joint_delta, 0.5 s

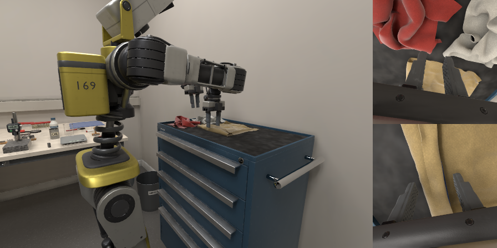R joints 84 1 -87 63 -97 90 -29, 499 36 430, 0 0 -100, 100 1 0, 55. L joints 107 41 -111 76 -67 79 -59, 533 235 508, 0 -17 -98, 100 1 0, 26. Torso joints 484. Base. Camera -117 -626 614, 55 81 -20, 83 -56 0

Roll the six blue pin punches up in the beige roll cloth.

R483499489495489481497500 B500500500
